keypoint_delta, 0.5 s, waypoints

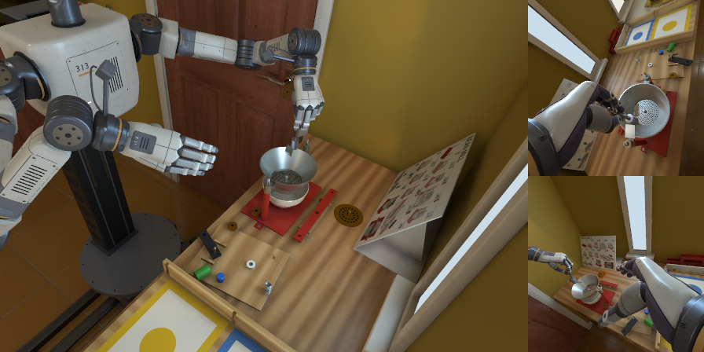R -122 459 566, 38 62 68, 89 -5 -45, 96, tips 15 -12 123, 21 106 124, 4 106 125, -13 107 122, -28 104 102. L 142 570 821, 1 100 0, -18 0 98, 0, tips 15 -40 124, 24 -55 125, 6 -52 125, -10 -43 56, -22 -41 51. Base. Camera 1686, 5 69 72, 100 -8 0

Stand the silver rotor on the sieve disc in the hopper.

R500500500 L486531464506500499491500499t503490496i498509496m500501499r500500500l501501501 B500500500
